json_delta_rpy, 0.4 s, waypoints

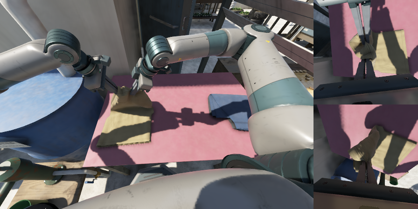R 521 24 195, 27 45 -85, -96 9 -26, 5. L 537 100 199, 23 -28 -93, -96 9 -26, 5. Base. Head -12 52. Camera 130 -15 575, 60 -13 -79, -21 -98 0

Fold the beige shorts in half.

{"right": {"position": {"x": 18.1, "y": -5.3, "z": 0.9}, "rotation": {"roll": 0.0, "pitch": 0.0, "yaw": 0.5}, "grip": 0.00}, "left": {"position": {"x": 18.1, "y": -5.5, "z": 0.8}, "rotation": {"roll": -0.1, "pitch": -0.2, "yaw": 0.1}, "grip": 0.00}, "base": {"forward": -16.0, "left": 8.4, "turn_left": -0.3}}
